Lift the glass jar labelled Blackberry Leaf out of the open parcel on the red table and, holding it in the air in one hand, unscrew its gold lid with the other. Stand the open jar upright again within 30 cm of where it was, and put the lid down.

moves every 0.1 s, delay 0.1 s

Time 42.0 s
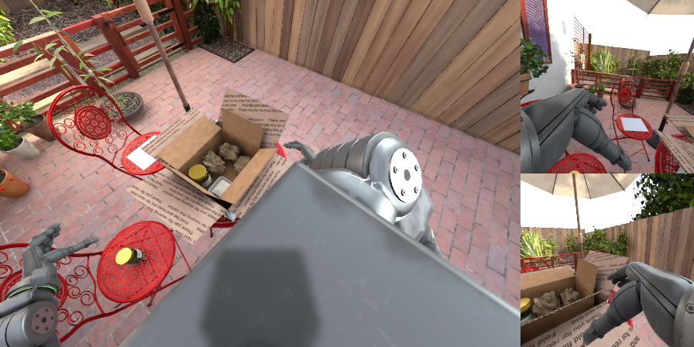C560 R523625334426564521500470595081t513490603i518589604m503590605r489590602l476588586e574597232 L382615271509562578594520473081t513510603i518411604m503411605r489410602l476412586e435617167

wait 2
Ri501500500r500491501l500498501
Rm501500500r500464495l502480506
Ri502500500m502500500r502447473l505455497
Rr502457456l506449473
Rl503468461
Rl502490471
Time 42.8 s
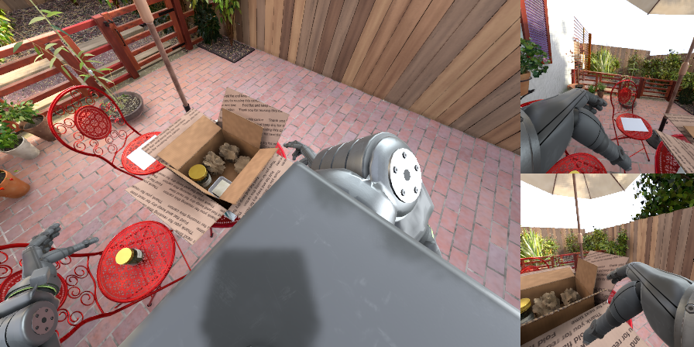C560 R523625334426564521500470595081t513490603i520589604m505590605r491536577l481542582e574597232 L382615271509562578594520473081t513510603i518411604m503411605r489410602l476412586e435617167

Rr500500495l500500486
Rr500501496l501501495
R498500500
R491500501500498502500
R477499503501494505500r500500499
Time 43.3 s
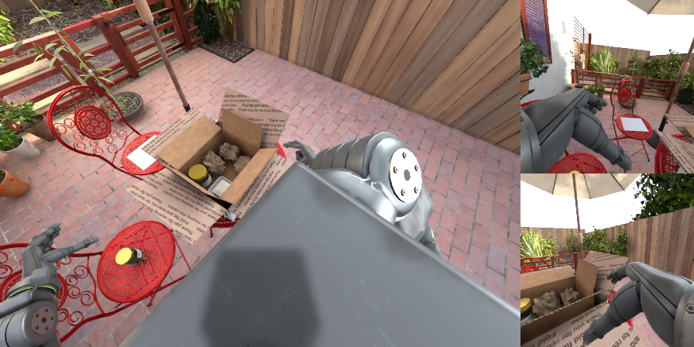C560 R523625334426564521500470595081t513489603i520589604m505590605r491534557l482533551e574597232 L382615271509562578594520473081t513510603i518411604m503411605r489410602l476412586e435617167

R459497504501489508500
R440494504502483511500
R422488503503477513500
R407481499505471515500e485541558
R395472493508465515500
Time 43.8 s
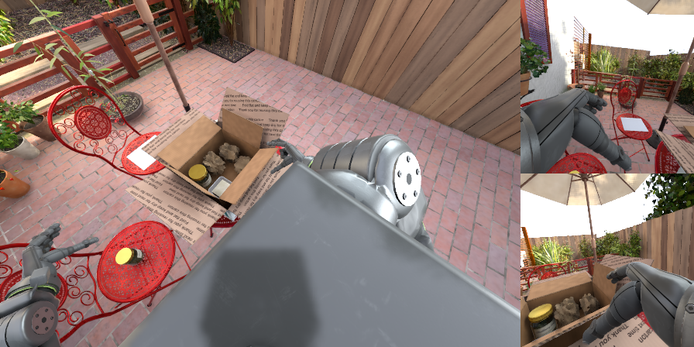C560 R506623335417555510489467594081t513489603i520589604m505590605r491534556l482533550e573605241 L382615271509562578594520473081t513510603i518411604m503411605r489410602l476412586e435616167

R389464484511460514500
R389457474514456511500
R394455465518454508500e464526602
R405456458522452503500e461513610
R419462455526453498500e460499614
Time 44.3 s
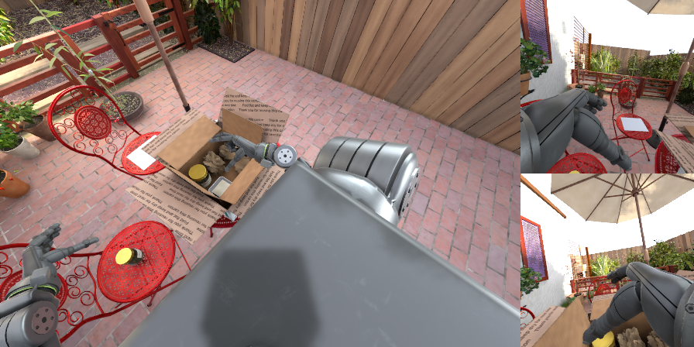C560 R464610328414541471452451573081t513489603i520589604m505590605r491534556l482533550e563620271 L382616271509562578594520473081t513510603i518411604m503411605r489410602l476412586e435617167

R436472457530455492500e459483613
R453483465533459487500e462468609
R469494478536464483500e467454602
R484503496537471480500e473443593
R497509514536477478500e481436581
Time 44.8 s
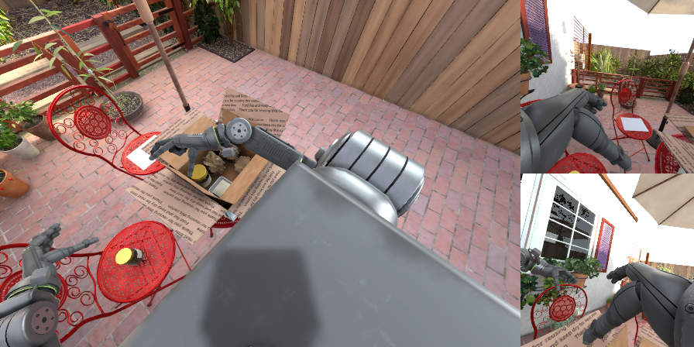C560 R440601312444565448420441512081t513489603i520589604m505590605r491534556l482533550e548615313 L383616270509562578594520473081t513510603i518411604m503411605r489410602l476412586e436616167

R507511531535484476500e489432569
R515510544532490476500e496431556
R522506553529495477500e502434544
R526502556525499480500e507440533 L501499499
R527499554521502482500e510448524
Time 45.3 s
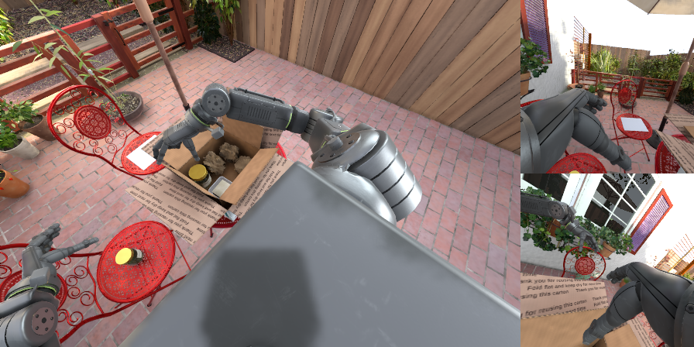C560 R441605320476593472409468473081t513489603i520589604m505590605r491534556l482533550e543590340 L383615270509562578594520473081t513510603i518411604m503411605r489410602l476412586e436616167

R526496548517503485500e510458516
R523495539513503488500e508466511
R518495528509503492500e507475507
R512497517506502495500e504485504
R506498508
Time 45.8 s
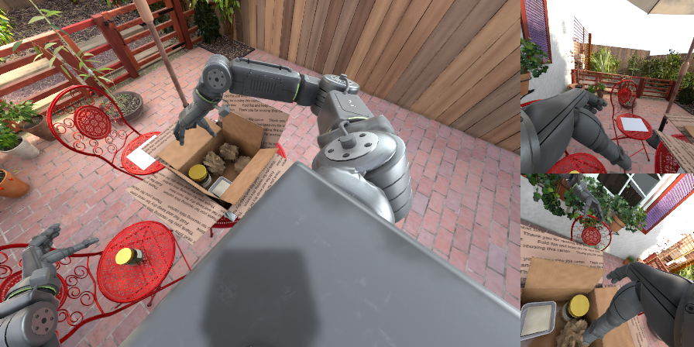C560 R452605341498600497404497471081t513489603i520589604m505590605r491534556l482533550e547574346 L383615270509562578594520473081t513510603i518411604m503411605r489410602l476412586e436616167

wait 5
R501499498
hold
R501498498
hold
hold
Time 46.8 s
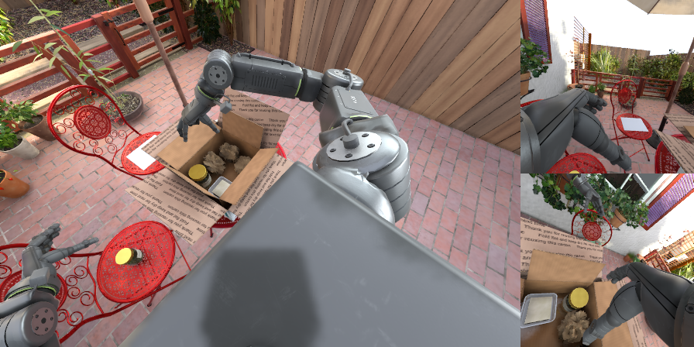C560 R453604343500600500404500471081t513489603i520589604m505590605r491534556l482533550e548572347 L383615270509562578594520473081t513510603i518411604m503411605r489410602l476412586e436616167

hold
R498506498t500502501i500497501m500498500
R495514498t500506502i500495502m500497501r500500499
R489528497t500521504i499487503m500489501r500500498l500500498
R483541497t500505501i500498500m500499500r500500499l500499500
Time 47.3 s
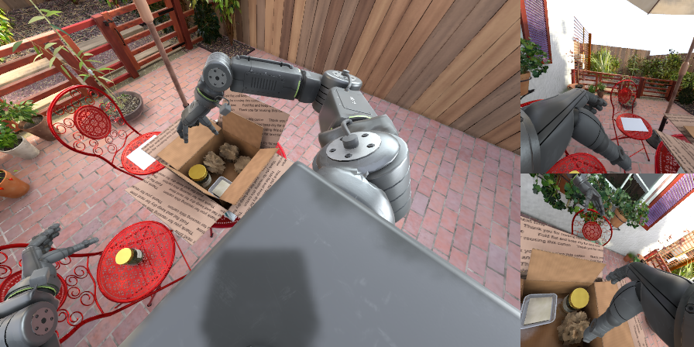C560 R453606343500600500404500471081t513491604i520587605m505588605r491534556l482533550e547572347 L383615270509562578594520473081t513510603i518411604m503411605r489410602l476412586e435616167

R478553496t500496499i500503499m500501499
R475560495r500500501l500500501
R474561495
R476558495
R481547496
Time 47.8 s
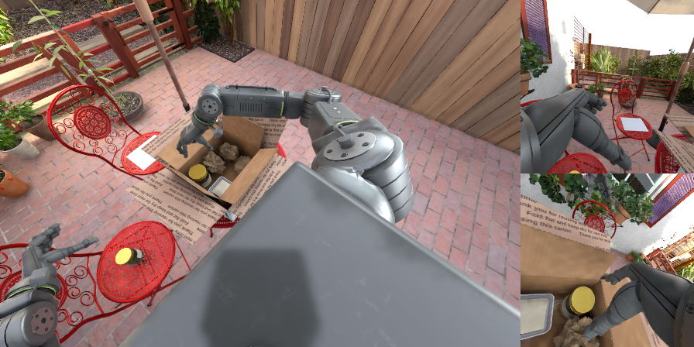C560 R444627342500600500404500471079t513493604i519583606m505586605r492534556l482533550e540582345 L383615270509562578594520473081t513510603i518411604m503411605r489410602l476412586e436616167

R487535496
R492520498
R497510498
hold
R500501499
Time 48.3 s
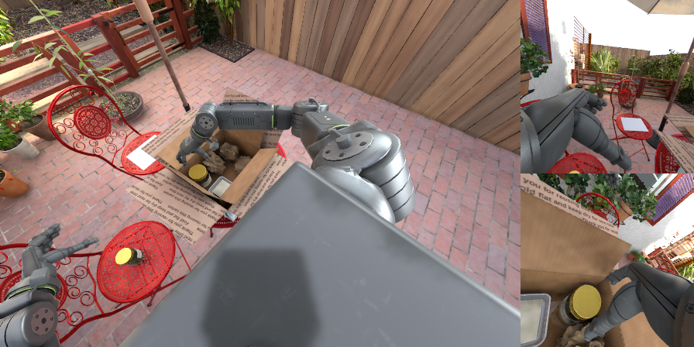C560 R439638341500600500404500471079t513493604i519583606m505586605r492534556l482533550e534588342 L383615270509562578594520473081t513510603i518411604m503411605r489410602l476412586e436616167

hold
hold
R499507499
R497515499499500500500
R495524498
R493530497
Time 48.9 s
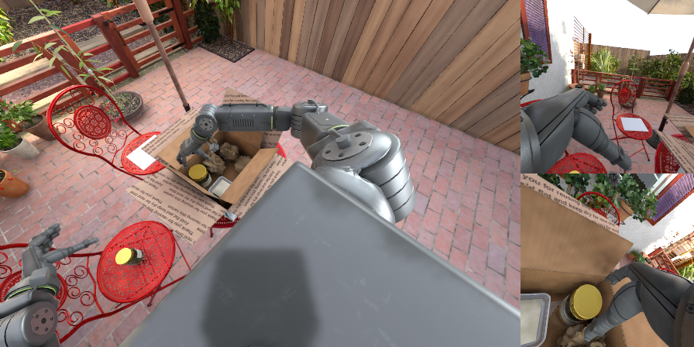C560 R438640341500600500404500471079t513493604i519583606m505586605r492534556l482533550e533589341 L383615270509562578594520473081t513510603i518411604m503411605r489410602l476412586e436616167

R491532497
R491531497
R493528498
R497525498t500503500i500501499m500497500
R499518499t500509500i500496499m499492500
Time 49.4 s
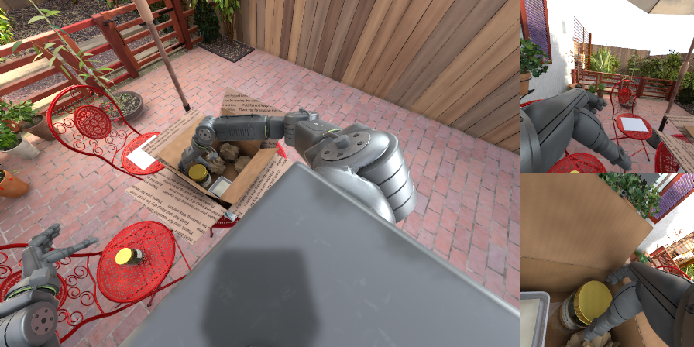C560 R435652340500600499404500471079t513493604i519583606m506585605r492534556l482533550e529594338 L383615270509562578594520473081t513510603i518411604m503411605r489410602l476412586e436616167

R500512500t500512500i500493499m499488500
Rt500511500i501493499m499489500
Rt500508501i500501501m500498500
Rt501528499i499492502m499490499r500500498l500500498
Rt503546492i498480501m499480497
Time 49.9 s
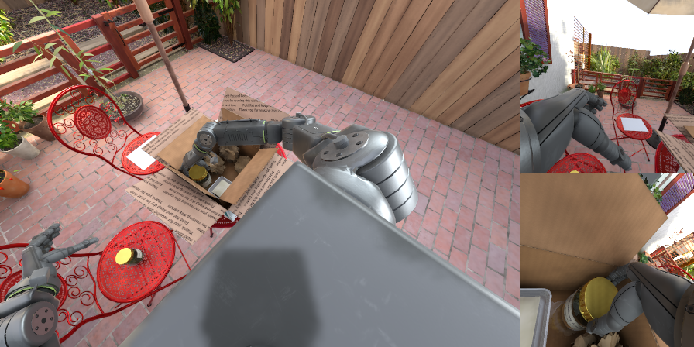C560 R435656341500600499404500471066t513500604i520580606m506577605r492534556l482533550e527596337 L383615270509562578594520473081t513510603i518411604m503411605r489410602l476412586e435616167

Rt504550488i498475500m499476495r500500497l501500498
R500501500500501500500t504550486i498475498m499475494l501501498
Rr500500498
Rr500500498l500500498
R500501500m500475495r500500498l500500498
R500500500
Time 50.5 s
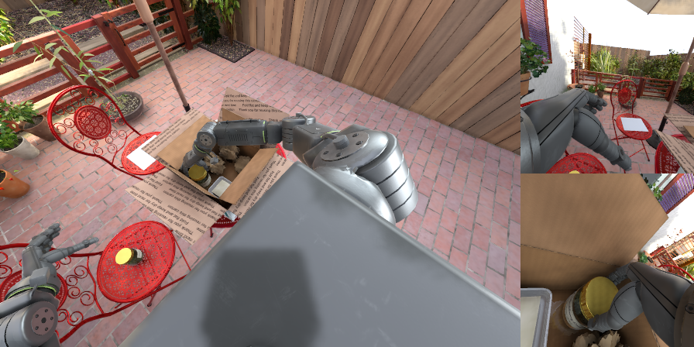C560 R435657340500600500404500472062t513503605i520578606m505577605r492534551l482534546e527596337 L383615270509562578594520473081t513510603i518411604m503411605r489410602l476412586e435616167

R500495500r500500498l500500498
R501487500
R501472500
R503456500i498475499r500501498l500501499e508481513
R504443500
R505435500
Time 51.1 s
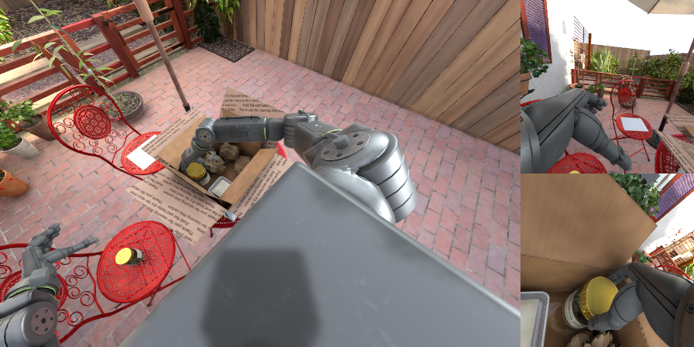C560 R435652340500600499404500472062t513503605i520579606m505578605r492533549l482534544e529594338 L383615270509562578594520473081t513510603i518411604m503411605r489410602l476412586e436616166

R505432499499503501500
R506432498499508501500
R508436495498520503500
R512442492496532505500
R514448490494540507500
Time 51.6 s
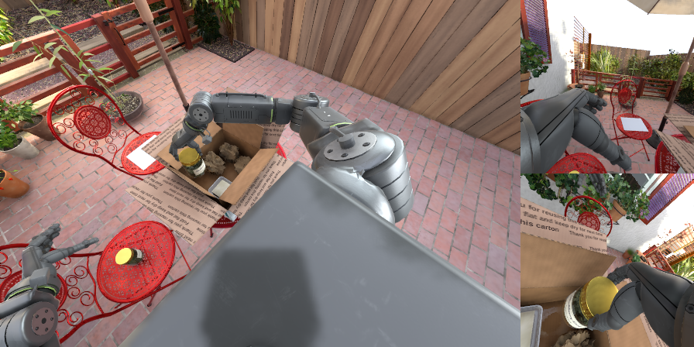C560 R437626340499600499402499479062t513503605i520579606m505578605r492534548l482535543e534584344 L383615270509562578594520473081t513510603i518411604m503411605r489410602l476412586e436616166

R515453488493544508500
R515456488492546507500
R514457488490547507500e505493502
R513460489490545506500e499484507
R511463489490542506500e492477510
